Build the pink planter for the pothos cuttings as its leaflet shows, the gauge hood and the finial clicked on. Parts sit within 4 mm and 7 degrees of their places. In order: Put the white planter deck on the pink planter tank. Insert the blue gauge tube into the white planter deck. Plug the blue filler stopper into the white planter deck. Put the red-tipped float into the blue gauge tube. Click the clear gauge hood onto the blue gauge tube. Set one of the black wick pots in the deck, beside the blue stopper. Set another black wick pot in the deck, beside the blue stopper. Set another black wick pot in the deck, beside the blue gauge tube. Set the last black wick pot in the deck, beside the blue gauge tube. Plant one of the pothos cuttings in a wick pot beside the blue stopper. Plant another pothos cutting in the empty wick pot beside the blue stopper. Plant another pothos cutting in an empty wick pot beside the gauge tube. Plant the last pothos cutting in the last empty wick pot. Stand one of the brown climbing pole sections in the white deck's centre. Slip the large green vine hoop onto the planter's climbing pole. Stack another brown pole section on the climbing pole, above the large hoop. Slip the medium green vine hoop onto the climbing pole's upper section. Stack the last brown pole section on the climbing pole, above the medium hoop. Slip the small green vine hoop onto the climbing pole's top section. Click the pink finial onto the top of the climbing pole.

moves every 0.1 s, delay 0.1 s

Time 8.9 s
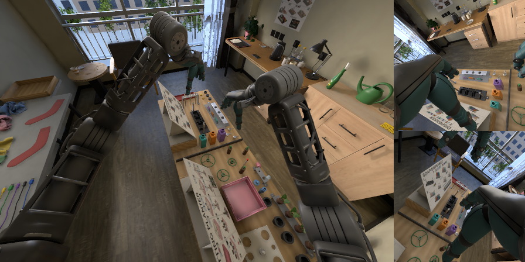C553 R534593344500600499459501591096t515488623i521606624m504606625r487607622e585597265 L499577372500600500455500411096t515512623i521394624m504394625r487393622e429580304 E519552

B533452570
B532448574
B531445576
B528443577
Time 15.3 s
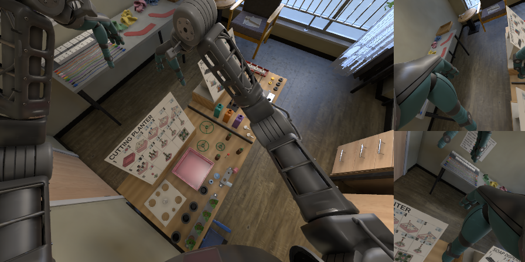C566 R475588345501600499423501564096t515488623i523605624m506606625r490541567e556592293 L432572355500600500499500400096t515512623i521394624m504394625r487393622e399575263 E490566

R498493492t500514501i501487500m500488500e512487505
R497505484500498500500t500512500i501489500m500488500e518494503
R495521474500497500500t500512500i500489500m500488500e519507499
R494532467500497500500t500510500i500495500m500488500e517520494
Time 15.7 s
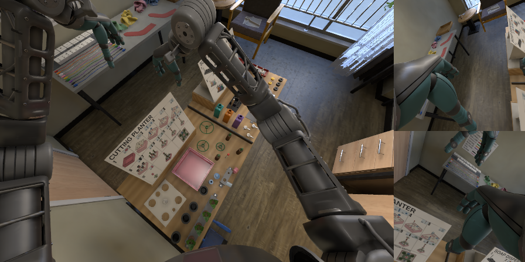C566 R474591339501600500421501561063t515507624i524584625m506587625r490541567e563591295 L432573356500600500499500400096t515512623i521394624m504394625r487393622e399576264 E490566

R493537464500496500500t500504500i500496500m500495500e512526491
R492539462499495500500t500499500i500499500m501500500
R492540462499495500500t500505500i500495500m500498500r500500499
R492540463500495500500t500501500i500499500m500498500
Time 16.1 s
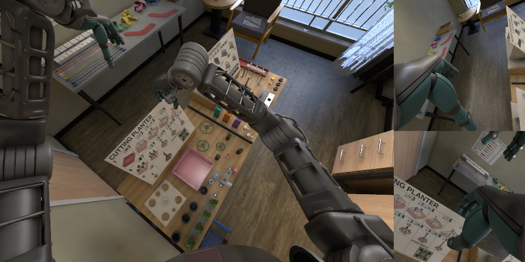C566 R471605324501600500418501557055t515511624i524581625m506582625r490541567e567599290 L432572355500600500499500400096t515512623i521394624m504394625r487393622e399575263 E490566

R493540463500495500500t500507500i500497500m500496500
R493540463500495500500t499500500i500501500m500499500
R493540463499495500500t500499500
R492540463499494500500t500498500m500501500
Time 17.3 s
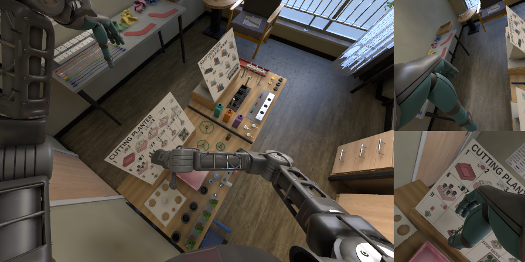C566 R460659272501600500406501533050t515514625i524579625m506580625r490541566e572629268 L432572355500600500499500400096t515512623i521394624m504394625r487393622e399575263 E490566

R493540462500494500500
R493540462500494500500
R492540463500495501500
R492540463500495501500
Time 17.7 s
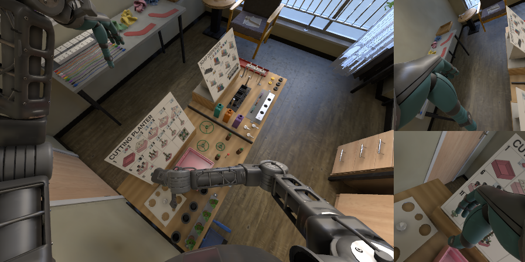C566 R458675258501600500403501526050t515514625i524579625m506580625r490541566e571634262 L432572355500600500499500400096t515512623i521394624m504394625r487393622e399575263 E490566

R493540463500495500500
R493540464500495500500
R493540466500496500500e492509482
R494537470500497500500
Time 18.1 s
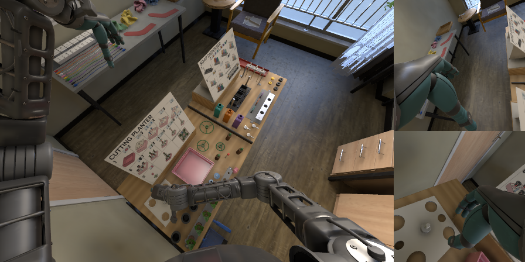C566 R454695240501600501402500518050t515514625i524579625m506580625r490541566e567640250 L432572355500600500499500400096t515512623i521394624m504394625r487393622e399575263 E490566

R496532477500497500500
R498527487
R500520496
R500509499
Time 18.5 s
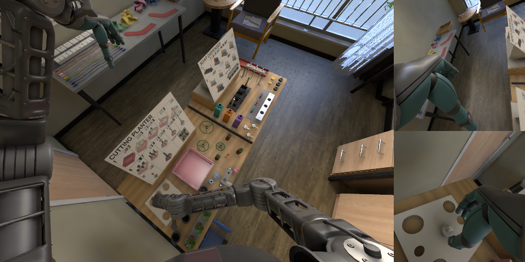C566 R453706233501600501401501515050t515514625i524579625m506580625r490541566e565642246 L432572355500600500499500400096t515512623i521394624m504394625r487393622e399575263 E490566

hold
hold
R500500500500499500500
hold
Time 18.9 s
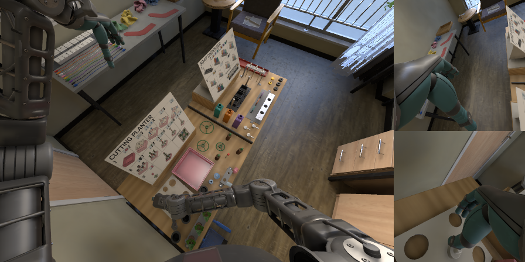C566 R453707233501600501401500515050t515514625i524579625m506580625r490541566e565643245 L432572355500600500499500400096t515512623i521394624m504394625r487393622e399575263 E490566

hold
R510499507
R521499514499501501500
R525500516
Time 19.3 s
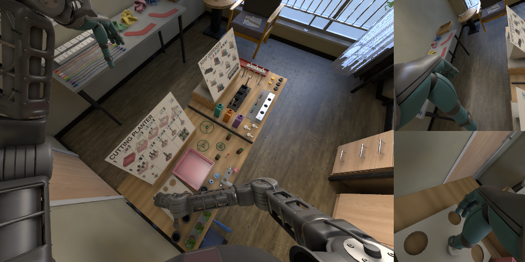C566 R457707236500600500401500515050t515514625i524579625m506580625r490541566e570642247 L432572355500600500499500400096t515512623i521394624m504394625r487393622e399575263 E490566

R520501512
R510500507
R504500503
hold
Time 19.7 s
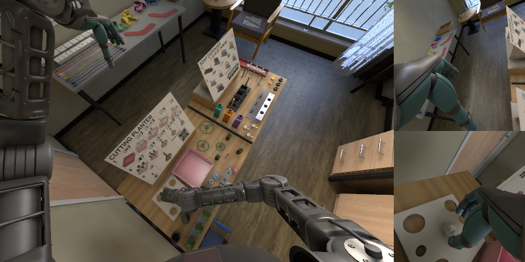C566 R462707239500600500401500515050t515514625i524579625m506580625r490541566e575640249 L432572355500600500499500400096t515512623i521394624m504394625r487393622e399575263 E490566

hold
R500510500501499500500t500505500i500495500m500495500e497500501
R499518500e495501499
R499519500t500505500i500495500m500495500e495502497
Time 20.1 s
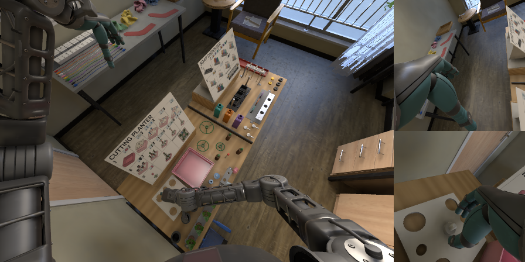C566 R462711239500600501401500514043t515517625i524576625m506576625r490541566e574641249 L432572355500600500499500400096t515512623i521394624m504394625r487393622e399575263 E490566

R500517499t500504500i500495500m500495500
R501514500t500504500i500495500m500495500
R500510500t500504500i500495500m500495500
R500505499t500505500i500495500m500495500
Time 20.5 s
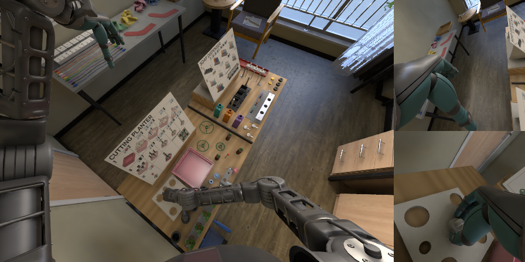C566 R462717239500600501401500514032t515522625i524570625m506570625r490541566e573641247 L432572355500600500499500400096t515512623i521394624m504394625r487393622e399575263 E490566

R500502499t500505500i500495500m500495500
Rt500505500i500495500m500495500
Rt500505500i500494500m500495500
Rt500503500i500499500m500500499
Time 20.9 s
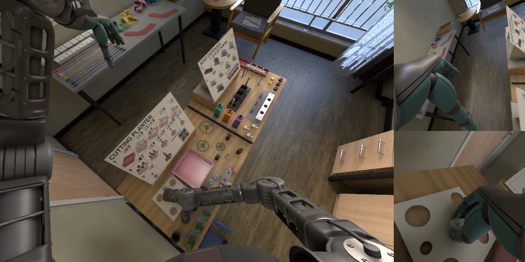C566 R462717239500600501401499514022t515527625i524564626m506565626r490541566e572642247 L432572355500600500499500400096t515512623i521394624m504394625r487393622e399575263 E490566

Rt501512496i499494498m500495497r500500499
Rt502524492i498489496m500489495r500500497
R500498500t503532487i497484494m499484494
R500488500m499485494r500500497
R500477501i498483494m499485493r500500497
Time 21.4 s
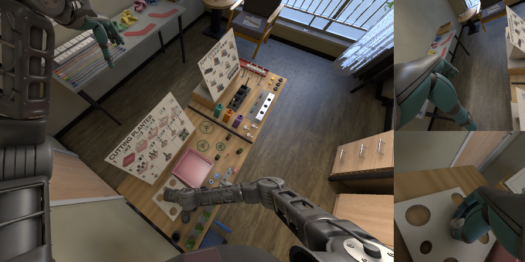C566 R462716239500600501401500514019t515529624i523564625m505564625r490541563e573641247 L432572355500600500499500400096t515512623i521394624m504394625r487393622e399575263 E490566

R500465502500499500500i498483494
R502459504r500500497
R508462513500499500500e512489520
R517472522500498499500m500485494r500501497
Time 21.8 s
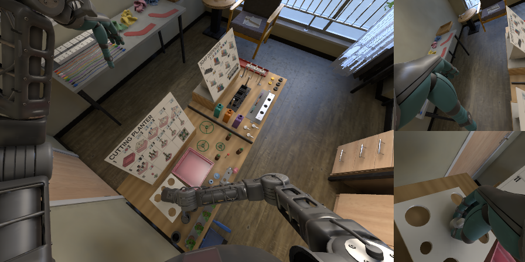C566 R464700241499600501401499513019t515529624i524563625m505563625r490541559e577638253 L432573355500600500499500400096t515512623i521394624m504394625r487393622e399576263 E490566

R525483534500498499500
R530491540500498500500
R532495543500498500500r499501499
R533497544500498500500
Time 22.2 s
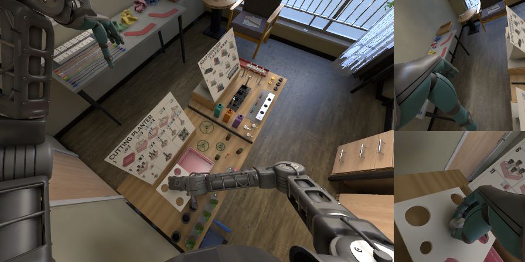C566 R477695258500600501400500510019t515529624i524563625m505563625r490542557e589629262 L432572355500600500499500400096t515512623i521394624m504394625r487393622e399575263 E490566

R532497545499498500500
R532498543499498500500
R527502536500498500500
R520507527e510483509
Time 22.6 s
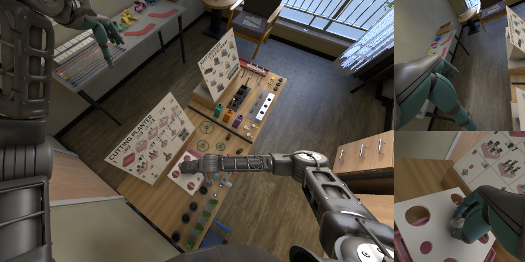C566 R490695276500600500400500507019t515529624i524563625m505563625r489543556e600618268 L432572355500600500499500400096t515512623i521394624m504394625r487393622e399575263 E490566

R511512515
R504515506
R501511500
hold
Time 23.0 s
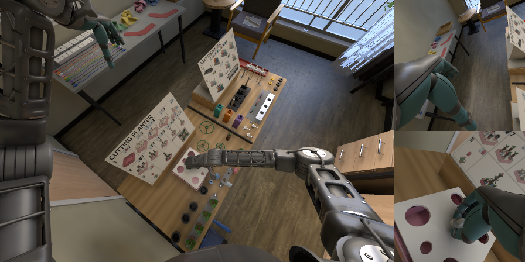C566 R493701281500600500400500506019t515529624i524563625m505563625r489543556e600618271 L432573356500600500499500400096t515512623i521394624m504394625r487393622e399576264 E490566

hold
hold
R499500499500499500500
R500502500501499501500
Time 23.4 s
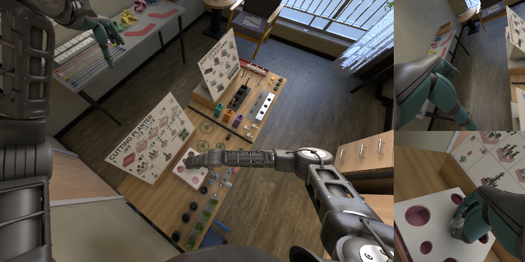C566 R493700280500600500400500506019t515529624i524563625m505563625r489543556e600617269 L432573355500600500499500400096t515512623i521394624m504394625r487393622e399575263 E490566

R500503501501499501500
R500504500
R499504500
R500504500
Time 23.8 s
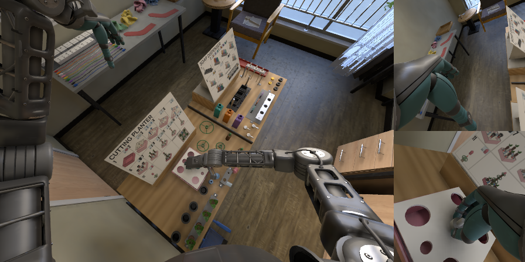C566 R493702280499600501400499505019t515529624i524563625m505563625r489543556e599618269 L432572355500600500499500400096t515512623i521394624m504394625r487393622e399575263 E490566

R501504500
R501505500
R500505500
R500504500500500501500
